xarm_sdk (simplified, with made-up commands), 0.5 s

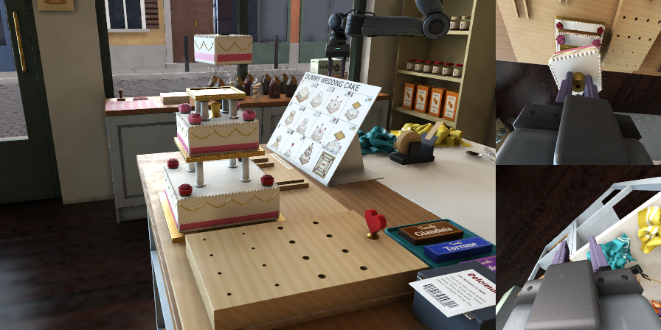R 249 -298 987, -1 1 -100, -100 -9 1, 40. L 371 660 1177, 0 0 -100, -52 85 0, 24. Base. Camera 40 1490 1182, 30 -90 -32, -95 -32 0
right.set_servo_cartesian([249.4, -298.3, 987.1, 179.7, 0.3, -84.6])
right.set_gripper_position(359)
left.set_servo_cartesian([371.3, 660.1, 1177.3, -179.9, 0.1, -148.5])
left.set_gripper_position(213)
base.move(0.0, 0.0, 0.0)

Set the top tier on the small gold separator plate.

right.set_servo_cartesian([249.5, -298.2, 987.2, 179.7, 0.4, -84.6])
left.set_servo_cartesian([389.2, 667.7, 1138.6, -179.9, 0.3, -158.3])
left.set_gripper_position(1)
base.move(0.2, -0.1, 0.0)
